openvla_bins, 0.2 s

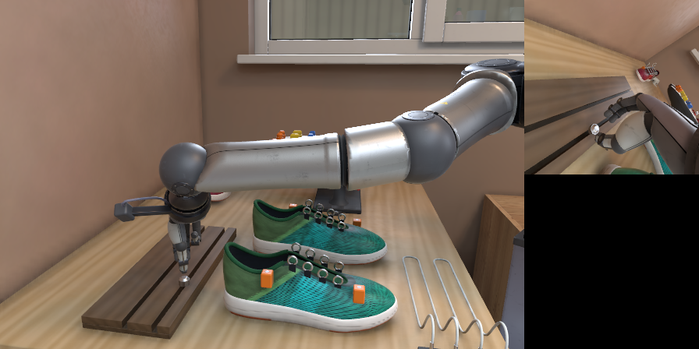R -128 138 697, 1 96 27, -19 -26 94, 27, tips 12 19 104, 20 59 105, 6 59 105, -8 34 55. Base. Camera 382, 0 -96 -27

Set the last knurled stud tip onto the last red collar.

128 131 129 128 128 128 86 128 128 128 128 128 128 128 128 128 128 128 128 128 128 128
